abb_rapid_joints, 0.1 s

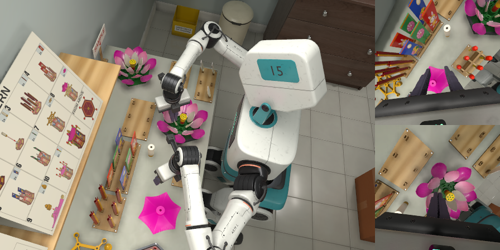R joints 107 14 -91 95 -69 96 -45, 387 -24 101, -10 -7 -99, -80 -58 12, 2. L joints 134 69 -104 134 -72 93 25, 346 260 148, 24 0 -97, -63 -76 -16, 46. Torso joints 211. Base. Camera 286 651 1265, 3 -49 -87, -96 -27 12
T_ROB_R: MoveAbsJ [106.8,14.5,-91.2,94.7,-68.8,96.4,-45.3], vmax, fine, tool0;
T_ROB_R: g_MoveTo 2.2;
T_ROB_L: MoveAbsJ [134.1,68.6,-103.8,134.3,-72.5,92.7,24.5], vmax, fine, tool0;
T_ROB_L: g_MoveTo 46.2;
Set_torso [211.3];
Set_base [0.0,0.0,0.0];

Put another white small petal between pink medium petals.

T_ROB_R: g_MoveTo 14.2;
Set_base [-0.1,0.0,0.0];
